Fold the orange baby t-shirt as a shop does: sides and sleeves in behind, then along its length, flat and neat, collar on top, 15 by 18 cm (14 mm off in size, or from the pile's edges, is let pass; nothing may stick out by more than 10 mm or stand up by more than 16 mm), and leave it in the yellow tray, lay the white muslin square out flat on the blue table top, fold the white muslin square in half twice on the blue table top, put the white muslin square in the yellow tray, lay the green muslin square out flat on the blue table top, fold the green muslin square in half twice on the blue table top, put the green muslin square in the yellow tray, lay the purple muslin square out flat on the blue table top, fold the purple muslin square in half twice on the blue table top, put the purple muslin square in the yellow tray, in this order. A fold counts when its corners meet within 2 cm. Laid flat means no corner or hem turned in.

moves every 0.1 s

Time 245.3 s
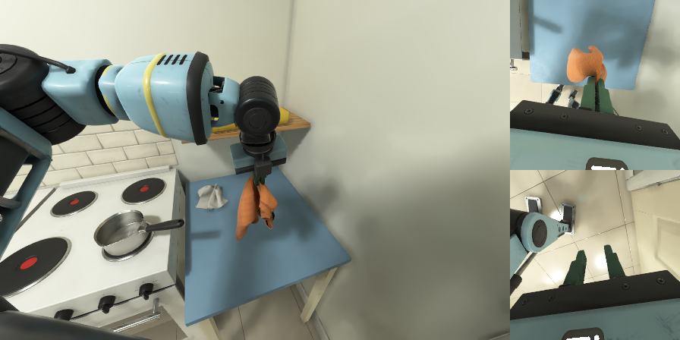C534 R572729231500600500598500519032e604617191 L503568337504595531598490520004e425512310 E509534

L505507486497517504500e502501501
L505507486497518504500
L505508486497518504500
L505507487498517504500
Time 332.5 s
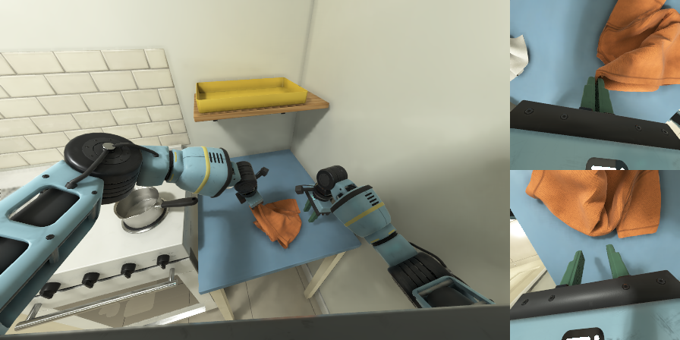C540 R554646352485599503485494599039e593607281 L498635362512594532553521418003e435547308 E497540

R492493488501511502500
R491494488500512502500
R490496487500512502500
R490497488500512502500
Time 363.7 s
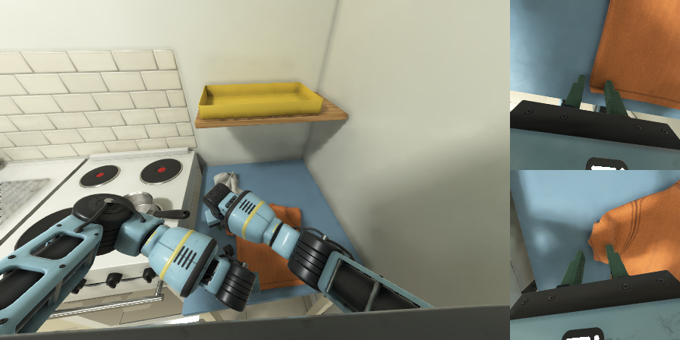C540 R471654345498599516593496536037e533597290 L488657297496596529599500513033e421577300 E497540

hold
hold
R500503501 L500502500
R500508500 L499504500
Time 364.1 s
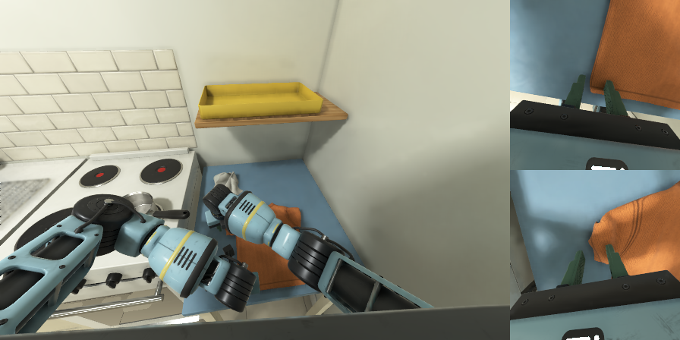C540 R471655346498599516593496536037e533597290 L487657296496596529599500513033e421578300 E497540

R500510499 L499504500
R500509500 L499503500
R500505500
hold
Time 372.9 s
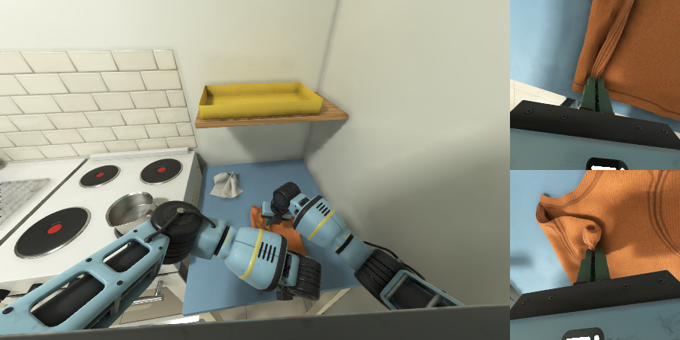C540 R514659352477597513597523499004e575610285 L510658299467591525594531513002e458581298 E497540

R493501497 L493500498
R491500497 L491500497
R489500496 L490501496
R489500496 L489501496
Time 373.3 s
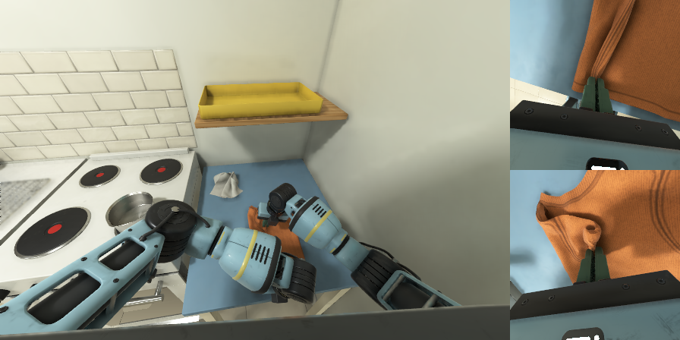C540 R510659350478597513597523499004e573610285 L506659298467591525594531513002e455581299 E497540

R489500496 L489501496e493497503
R489500496 L489500496
R490500496 L490500496
R491501496 L490501497
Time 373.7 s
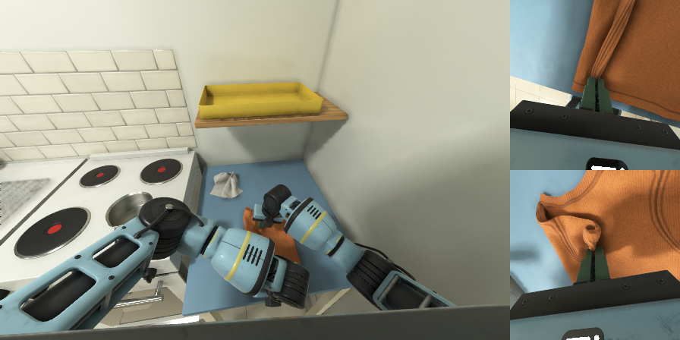C540 R506659349478597513597523499004e570611285 L502659296467591525594531513002e452580300 E497540

R492501497 L492501498
R494500498 L494500498
R497500499
L499501499
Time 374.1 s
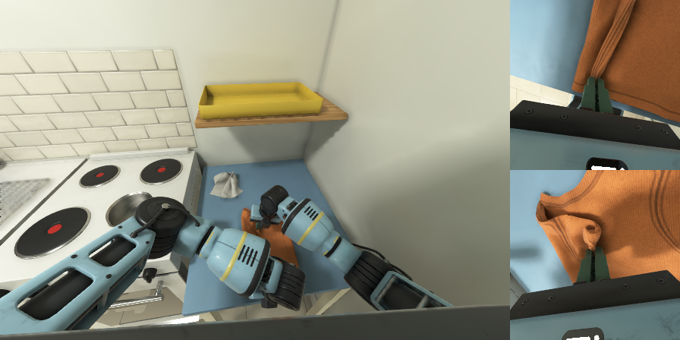C540 R504659348478597513597523499004e569611284 L500659295467591525594531513002e449580300 E497540

hold
hold
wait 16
R501500500500500500510 L500500500500500500510
R501500500500500500511 L501500501
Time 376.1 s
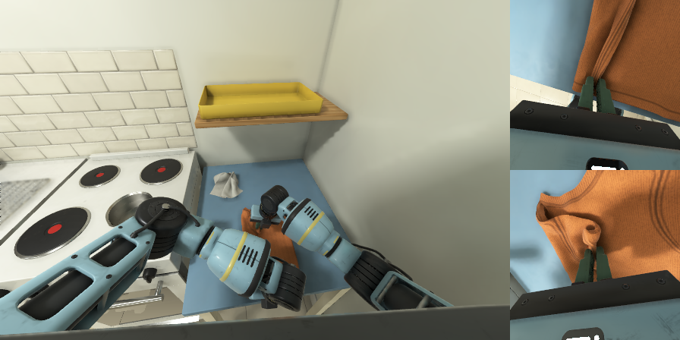C540 R504659348478597513597523499013e569611284 L500658295467591525594531513012e450580300 E497540

R502500500 L503500501
R503500501500500500510 L504501501500500500509
R504499501 L504500501
R505499501500500500506 L504501501500500500507
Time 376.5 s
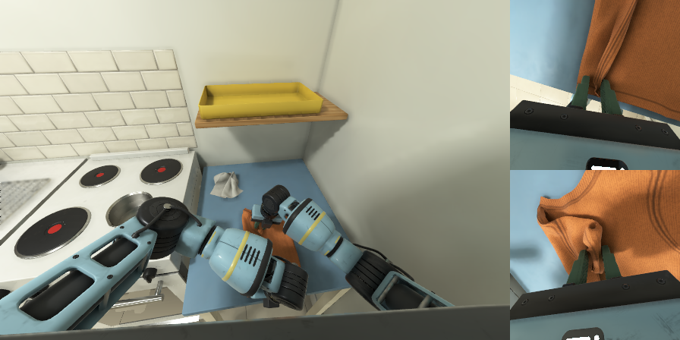C540 R505658348477597513597523499030e569611284 L501658295466591525594531513026e451580300 E497540

R506498501 L505500501
R507498501500500500505 L506500501500500500504
R508495502 L506497501
R509492502 L506494501
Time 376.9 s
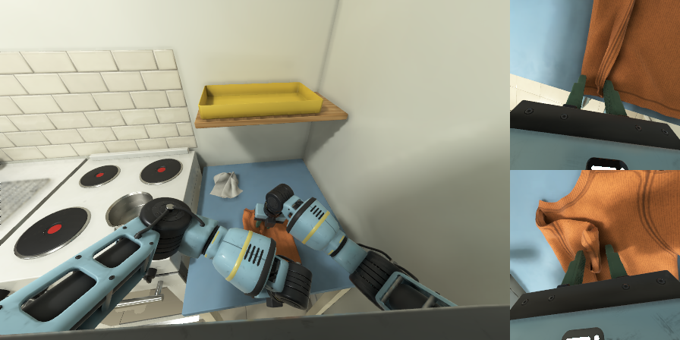C540 R509657349478597513597523499036e572611284 L503657296467591525594531513031e452580300 E497540

R510488502 L507490501
R511487502 L508488501
R511488502500500499500 L509487501500500499500
R512489502500500498503 L510488502501500497503
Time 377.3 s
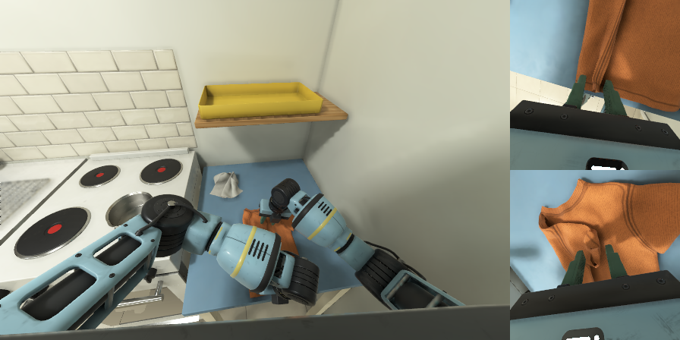C540 R513652349478597513598522499036e575610285 L507652296468591525595530513032e454578300 E497540

R512489503500500497500 L511489502501500496500
R511489504499501496500 L512489502501500494500
R511490504499501495500 L513490502501500493500e499493503
R511491504499501494500 L513491502502500492500
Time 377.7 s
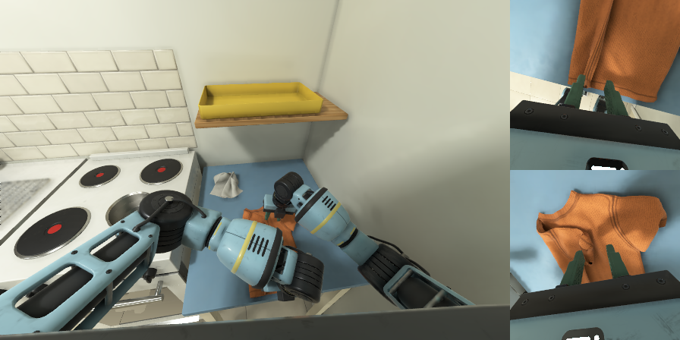C540 R518647351484598512599517498039e577607287 L511648297475593526596523513034e454576301 E497540

R511492504499501494500 L514491502502500491500
R510492505499501494500 L513491502502500490500
R509494504499501494500 L512492502502500491500
R508494504499501494500 L511493502501500492500
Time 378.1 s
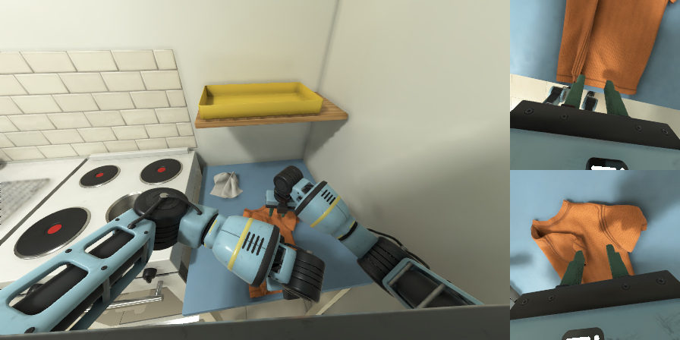C540 R522644353494599511600507496039e577604290 L518644298489595529599507514034e452574302 E497540

R507495503499500495500 L510494502501500493500
R506496503500500496500 L508496501501500494500
R503498501 L505498500501500496500
hold
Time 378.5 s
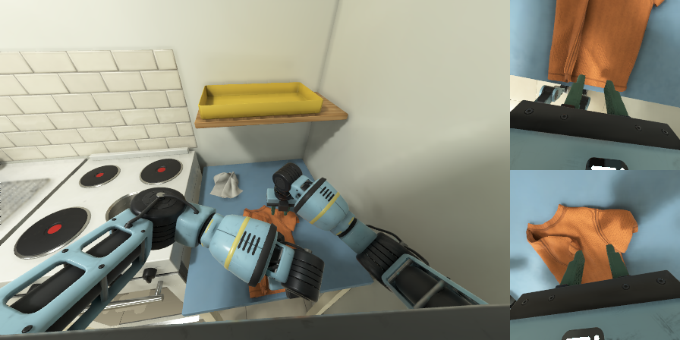C540 R524642353498599511600502496039e576603291 L521642298496595531599500514034e451574302 E497540

hold
L500500500
R499500500499500499492 L499500500500500500493
R492500499 L493501499498500499500
R483501498499501499483 L487501497497500499485
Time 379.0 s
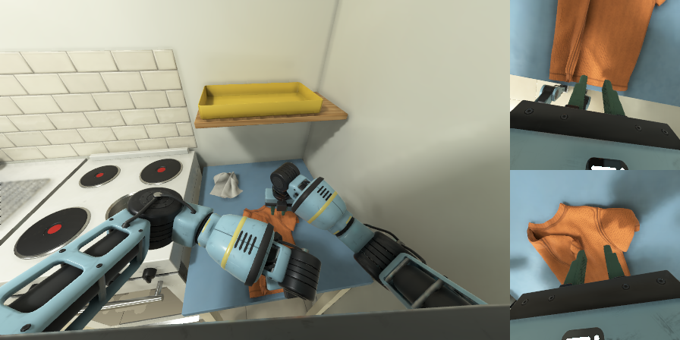C540 R523642353499599510600501496031e575602292 L519642298496595530599500514027e449574302 E497540

R475502497499501498500e482496506 L481503495496500498500e478499503
R472503496499501498490 L478505494495500497491
R471505496499502498500 L476508495495500497500
R471507496498502498497 L477510495495500498497
